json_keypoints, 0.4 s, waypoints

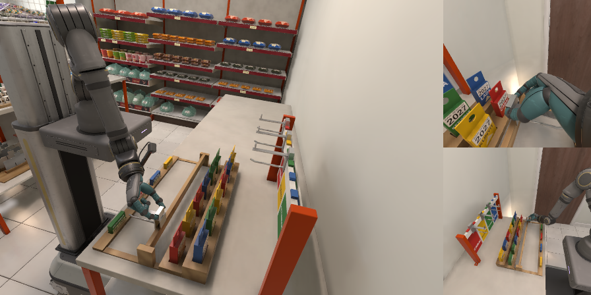R 444 -272 888, 81 0 -59, 0 -100 0, 15, tips 12 20 104, 12 57 105, 6 37 53. Base. Camera 650 -632 1313, -15 86 -48, 97 23 11
{"arm": {"points": [347.3, -272.8, 959.1, 443.9, -255.1, 888.0, 444.1, -289.6, 888.0], "thumb": [12.4, 20.2, 104.0], "index": [12.4, 57.3, 104.8], "middle": [5.5, 37.3, 52.9]}, "base": [0.0, 0.0, 0.000]}

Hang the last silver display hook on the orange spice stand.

{"arm": {"points": [384.4, -272.6, 1055.3, 481.0, -262.3, 984.3, 481.1, -282.3, 984.3], "thumb": [13.8, 36.1, 99.8], "index": [14.9, 41.5, 100.2], "middle": [5.5, 37.4, 52.8]}, "base": [0.0, -0.1, 0.000]}
